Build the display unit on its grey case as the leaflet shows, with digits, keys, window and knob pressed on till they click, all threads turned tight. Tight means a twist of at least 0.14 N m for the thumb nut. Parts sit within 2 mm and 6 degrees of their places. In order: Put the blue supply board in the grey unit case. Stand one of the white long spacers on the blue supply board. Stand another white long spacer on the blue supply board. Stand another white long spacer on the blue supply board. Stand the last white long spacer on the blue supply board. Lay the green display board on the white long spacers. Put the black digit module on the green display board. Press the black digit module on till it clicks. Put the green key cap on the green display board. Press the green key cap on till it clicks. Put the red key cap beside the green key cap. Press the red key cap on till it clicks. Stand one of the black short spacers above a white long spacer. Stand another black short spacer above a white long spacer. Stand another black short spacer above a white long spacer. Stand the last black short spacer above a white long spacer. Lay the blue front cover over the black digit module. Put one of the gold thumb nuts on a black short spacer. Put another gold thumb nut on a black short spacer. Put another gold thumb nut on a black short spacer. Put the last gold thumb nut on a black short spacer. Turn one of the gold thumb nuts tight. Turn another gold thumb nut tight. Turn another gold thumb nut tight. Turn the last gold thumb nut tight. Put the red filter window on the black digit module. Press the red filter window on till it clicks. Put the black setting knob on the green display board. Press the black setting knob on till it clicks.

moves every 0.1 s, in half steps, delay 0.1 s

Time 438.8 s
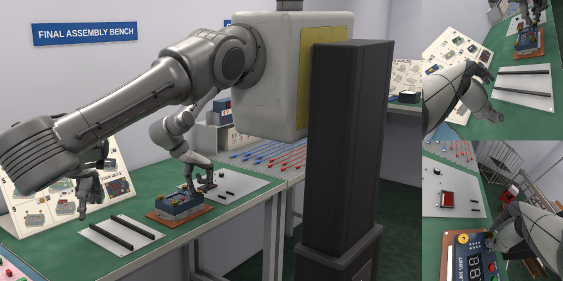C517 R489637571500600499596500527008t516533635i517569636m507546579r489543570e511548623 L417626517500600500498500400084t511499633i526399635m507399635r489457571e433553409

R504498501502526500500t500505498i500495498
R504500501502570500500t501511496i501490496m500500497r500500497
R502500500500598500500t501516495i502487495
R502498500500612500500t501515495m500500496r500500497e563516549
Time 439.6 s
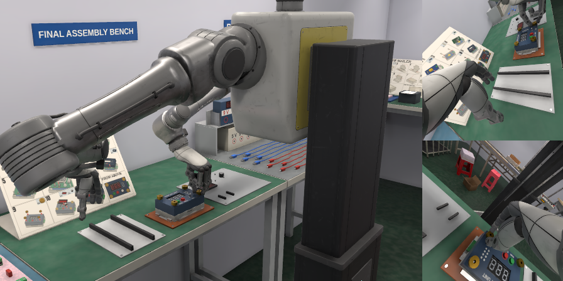C517 R489637571500600501580500440004t516535634i517565635m507547575r489543566e527552634 L417626517500600500498500400084t511499633i526399635m507399635r489457571e433553409

R502498500500604502500t501514496m500500497r500501497
R502498500498588502500t501514496m500500497r500501497
R502498500498562502500t500510497i501492497r500500499
R502498498498522502500t500503499i500497499m500500501r500500501
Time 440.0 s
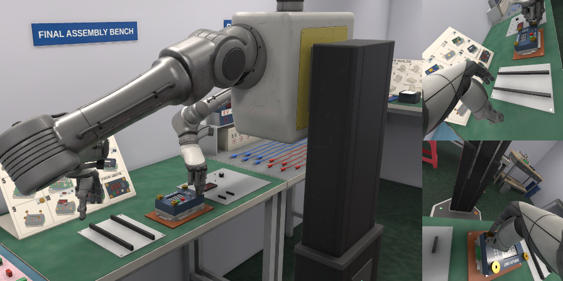C517 R489637571501600501515501401004t516536634i517565635m507547571r489545562e549556643 L417626517500600500498500400084t511499633i526399635m507399635r489457571e433553408

R504496499498482502500t500499500i500501500m500500502
R502496498500440502500
R502498498500410500500t500499500e408476470
R502498500500392500500i500500499
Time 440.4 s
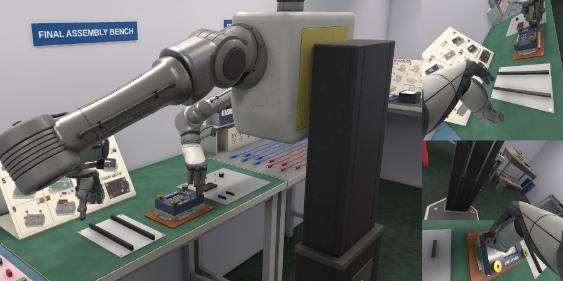C517 R489637571499600500535500406008t516533634i517568635m507547572r489545563e540554640 L417626517500600500498500400084t511499633i526399635m507399635r489457571e433553409

R502496500502384500500t500499500i500502500
R502498500502382498500
R504498501502380498500t500498500m500500501r500499501
R504498501502380498500t500498500m500499503r500499505e415478439
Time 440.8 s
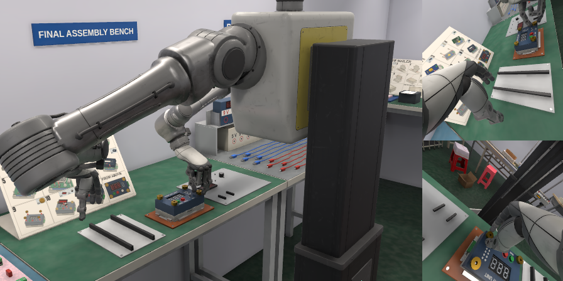C517 R489637571499600499588501452009t516533634i517569635m507547573r489545563e525551633 L417626517500600500498500400084t511499633i526399635m507399635r489457571e433553409

R504500501502386500500t500503500m499500507r500499508
R502500500502406500500t501505500i500497500
R502500500502436500500t501505500
R504498501502482500500t500499500i500497500
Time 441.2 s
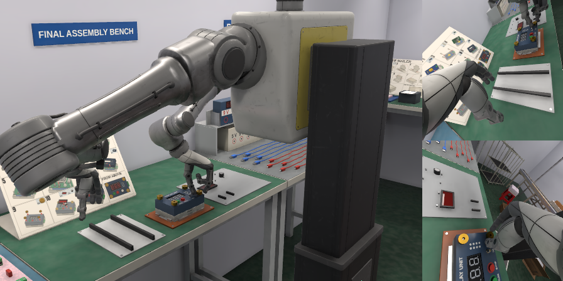C517 R489637571500600499595500532007t516534635i517568635m506547579r489543571e510547622 L417626516500600500498500400084t511499633i526399635m507399635r489457571e433553409

R504498501502526500500t500502499i499499500
R502498500500570500500t501509498i500495499m500500499r500500499
R502498500500598500500t501514496i501489496m500500496r500500497e546516538
R502500500500612500500t501515496i502487496
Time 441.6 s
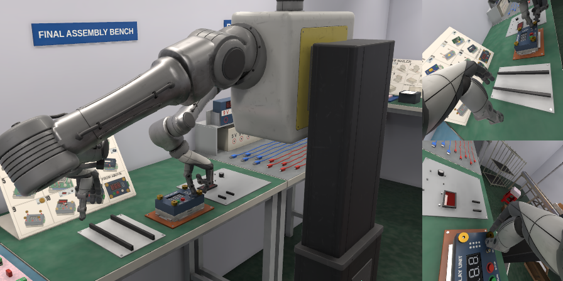C517 R489637571500600500600500507005t516535634i517567635m506547579r489543570e515549626 L417626517500600500498500400084t511499633i526399635m507399635r489457571e433553409

R504498501500616500500t501514496i502487496m500500497r500500497
R502498500498616502500t501514496i502488496m500500497r500500497e586516555
R502498500498616502500t501514496m500500497r500500497
R502498500498612502500t501514496m500500497r500500497
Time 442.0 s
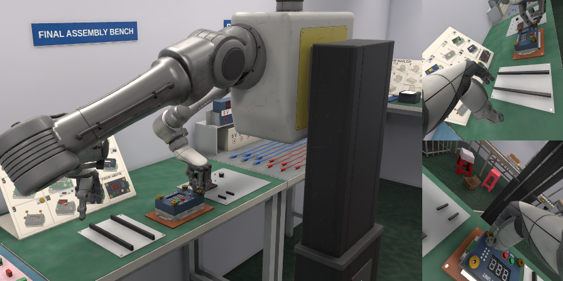C517 R489637571500600501580501440004t516536634i517566635m507547575r489543567e527552634 L417626517500600500498500400084t511499633i526399635m507399635r489457571e433553409

R504498501498604500500t501514496m500500497r500501497
R504498501498586502500t501514496m500500497r500501497
R502498500498566502500t501514495m500500497
R502498498500536502500t501514495m500500497r500501498
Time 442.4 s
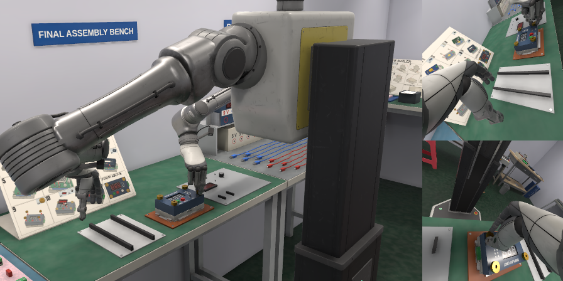C517 R489637571501600501521500402004t516536634i517566635m507548571r489544563e546555642 L417626517500600500498500400084t511499633i526399635m507399635r489457571e433553409

Rt501514496m500501498
Rt501514496r500501499
Rt501514496r499502499
R504498501498498502500t500510497i501492497r500501499
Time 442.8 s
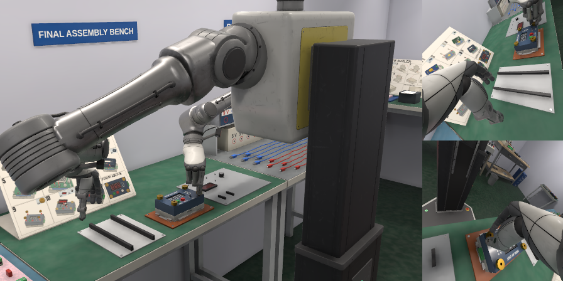C517 R489637571500600501505501400005t516536634i517565635m507548568r489545561e551556643 L417626517500600500498500400084t511499633i526399635m507399635r489457571e433553409

R504498501500486502500t500503499i500498499r500499500e482490499
R502498498500468500500t500499500i500501500
R502498498500438498500r500499501
R502496498500412500500t500499500
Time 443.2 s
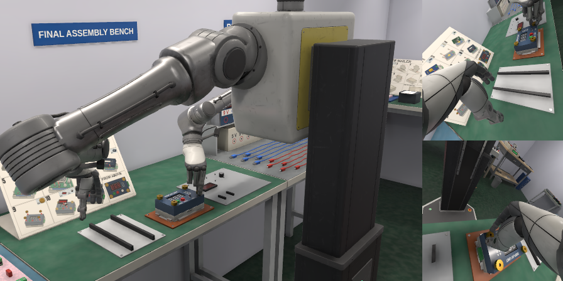C517 R489637571499600500515500401007t516535634i517567635m507549568r489545560e547555643 L417626517500600500498500400084t511499633i526399635m507399635r489457571e433553409

R502496500500392500500i500501500
R502498500502384500500t500498500i500502500
R502498500502380498500e394480440
R504498501502380498500t500497500m500500502r500499502
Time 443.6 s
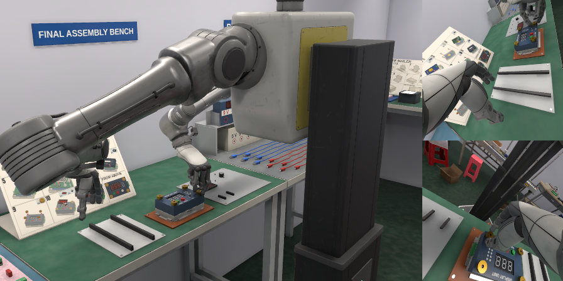C517 R489637571499600499576500435009t516533634i517568635m507549568r489545561e529552635 L417626517500600500498500400084t511499633i526399635m507399635r489457571e433553409

R504498501502380498500m500498504r500499506
R504500501502386500500t500503500m500499512r500499510e430480446
R502500500502406500500t501506500i500497501m500499510
R502498500502438500500
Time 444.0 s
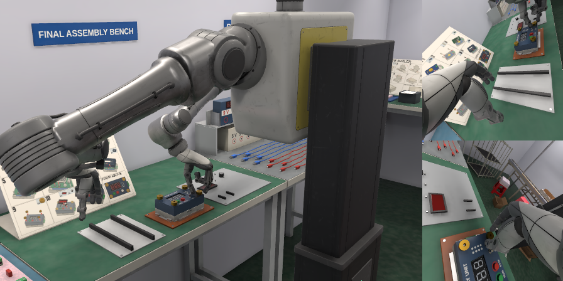C517 R489637571500600499599500513011t515531634i517570635m507547574r489544567e513548624 L417626517500600500498500400084t511499633i526399635m507399635r489457571e433553409

R502498500502484500500t500500499i500496500
R504498501502526500500t501503499
R504500501502570500500t501510497i501491497m500500499r500500498
R502498500500598500500t502518495i502485495m500500496r500500497
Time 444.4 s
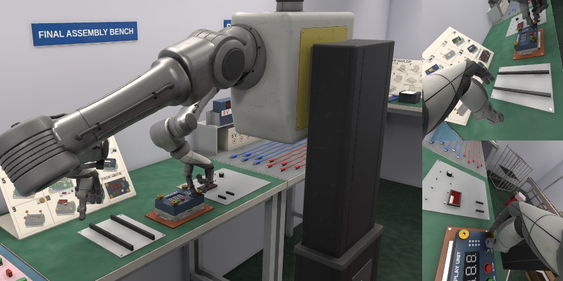C517 R489637571500600500597500524007t516534634i517567636m507547580r489544571e512548624 L417626517500600500498500400084t511499633i526399635m507399635r489457571e432553409

R502498500500612500500t502520494i503482494r500500497
R502498500500616502500t502519494m500500497r500500497e574516553
R502498500498616502500t502519494m500500497r500500497
R502498500498616502500t502518494m500500497r500500497
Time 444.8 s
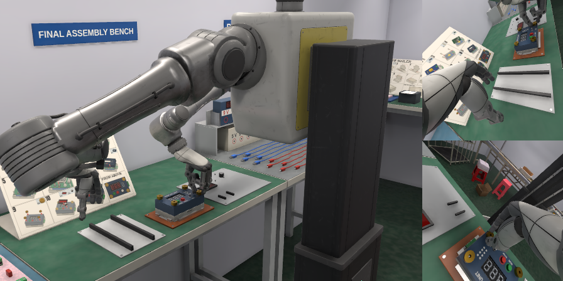C517 R489637571500600501586501448004t516536634i518565635m507547576r489544567e527552634 L417626517500600500498500400084t511499633i526399635m507399635r489457571e433553409

R502498500498610502500t502518494m500500497r500500497e597514549
R502498500498604502500t502519494m500500497r500501497
R502498500498588502500t502519494m500500497r500501497
R504498501498562502500t501513496i501488496
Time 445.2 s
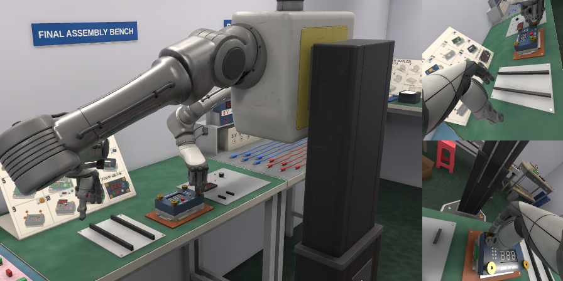C517 R489637571500600501534501406004t516536634i518565635m507547572r489544564e541554641 L417626517500600500498500400084t511499633i526399635m507399635r489457571e433553409

R502498500498522502500t500504499i500496499m500500501r500499501
R502498498500482502500t500499500i500501500m500500502r500499502
R502498498500444502500
R502498498500414500500t500499500
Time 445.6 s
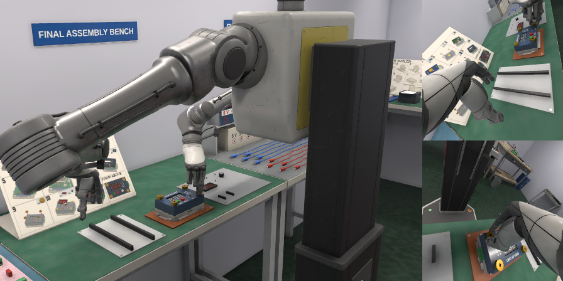C517 R489637571500600500515500401006t516535634i517567636m507547572r489544564e548555643 L417626517500600500498500400084t511499633i526399635m507399635r489457571e433553409

R500496500500396500500i500501500
R500496498502388500500t500497500i500503500e389480447
R504498499502386498500
R504498501502382498500m500500502r500500502
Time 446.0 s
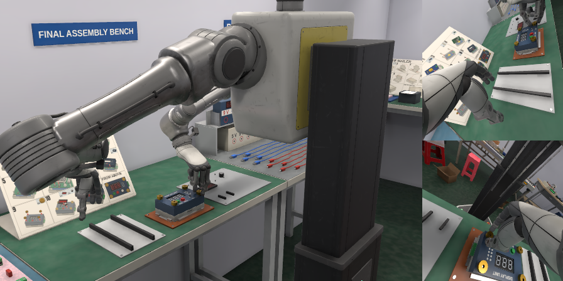C517 R489637571499600499573500432008t516533634i518569636m507547572r489544564e530552636 L417626517500600500498500400084t511499633i526399635m507399635r489457571e433553409

R504498501502382500500i499501500m500499503r500500504
R502500500502388500500t501504500i499497500m500500507r500500507e428478445
R504500501502410500500t501506500i499494500
R504500501502440498500t501506500i500494500r500500503
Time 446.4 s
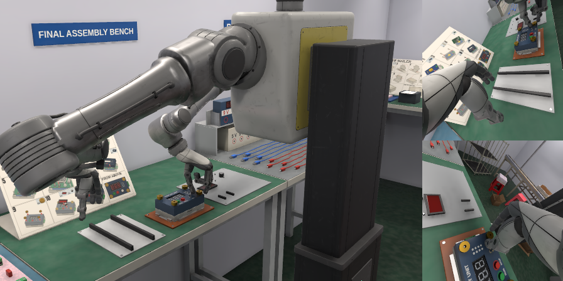C517 R489637571499600499600501507010t515532635i517570636m507546576r489544569e514549625 L417626517500600500498500400084t511499633i526399635m507399635r489457571e433553409

R504498501502482500500t500501500i500493500
R504498501502520500500t501506498i501494498
R502500500500548500500t501514495i502487495m500500497r500500497
R502500500500558500500t502521493i503482493
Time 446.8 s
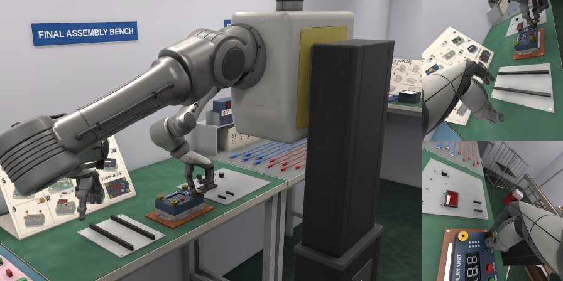C517 R489637571500600500597500525006t516534635i517565637m507547580r489544571e511547623 L417626517500600500498500400084t511499633i526399635m507399635r489457571e433553409

R502498500500540500500t502520493i503482493m500500496r500500497
Rt502519493m500500497r500500497
Rt502519493m500500497r500500497
Rt502519494m500500497r500500497
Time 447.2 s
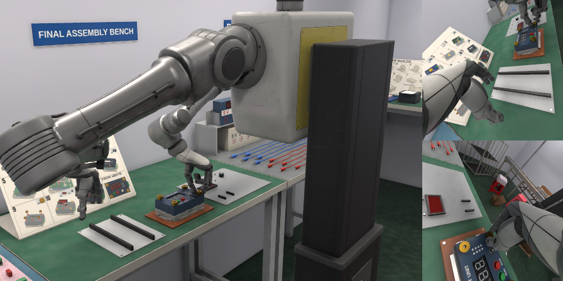C517 R489637571500600500600500498004t516535634i517564635m507547576r489544568e515549625 L417626517500600500498500400084t511499633i526399635m507399635r489457571e433553409

R502498500500502500500t502525491i504477490m500500497r500501497
R502498500500508500500t505539481i508463480m500500497r500501497
R502498500500518502500t507546474i510457473m500500497r500501497
R502498500500532502500t507547474m500500497
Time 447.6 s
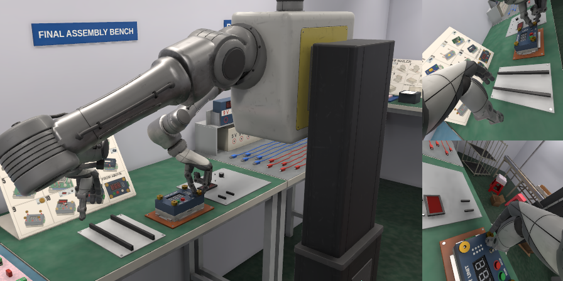C517 R489637571500600500600500496004t516536634i517564635m507547572r489545563e515549626 L417626517500600500498500400084t511499633i526399635m507399635r489457571e433553409

R504498501500546500500t506546474i510456472m500501497r500501498
R504498501500558500500t506546474
R504498501500566500500t506545474r500501499e543506532
R504498501500572502500t506544476i510456473
